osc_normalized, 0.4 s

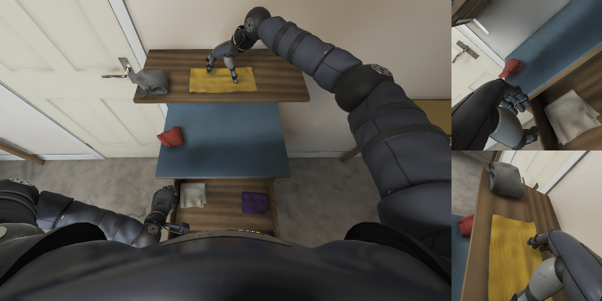R 675 14 1154, 0 1 -100, 50 87 1, 96, tips 15 -12 123, 21 104 125, 4 106 126, -13 107 121, -28 105 102. L 277 214 864, 21 0 -98, -98 0 -21, 34, tips 15 -22 124, 21 -72 126, 4 -71 125, -13 -72 122, -27 -74 109. Base. Head 0 62. Camera 115 0 1601, 47 0 -88, 0 -100 0

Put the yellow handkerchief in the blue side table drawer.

[0.033, -0.004, -0.032, 0.000, 0.000, 0.000, -1.00, 0.000, 0.000, 0.000, 0.000, 0.000, 0.000, 0.000, 0.000, 0.000, 0.000, 0.000, 0.000, 0.000, 0.000, 0.000, 0.000, 0.000, 0.000, 0.000, 0.000, 0.000, 0.28, 0.000, 0.000, 0.000, 0.000, 0.000, 0.000, 0.000, 0.000, 0.000, 0.000, 0.000, 0.000, 0.000, 0.000, 0.000, 0.000, 0.000, 0.000, 0.000, 0.000]
